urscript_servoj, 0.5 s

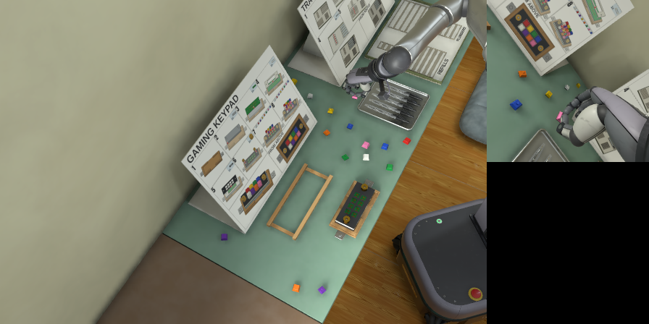R joints 122 103 51 135 44 80 -103, 385 -351 69, 0 0 -100, 77 -64 0, 0, tips 14 31 91, 16 44 92, 5 37 53, -8 36 47. Torso joints 745. Base. Camera 816 546 1312, -4 -53 -85, -97 24 -10
servoj([2.1376, 1.7980, 0.8945, 2.3486, 0.7696, 1.4017, -1.7994])
rq_move(255)
set_thumb([0.014, 0.031, 0.091])
set_index([0.016, 0.044, 0.092])
set_middle([0.005, 0.037, 0.053])
set_ring([-0.008, 0.036, 0.047])
set_torso([0.745])
set_base([0.000, 0.000, 0.0000])

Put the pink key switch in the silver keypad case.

servoj([2.1229, 1.4130, 0.8260, 2.3498, 0.8368, 1.4486, -1.4030])
set_thumb([0.015, 0.037, 0.088])
set_index([0.017, 0.038, 0.088])
set_middle([0.005, 0.038, 0.053])
set_ring([-0.008, 0.035, 0.047])
set_base([0.000, 0.000, 0.0002])
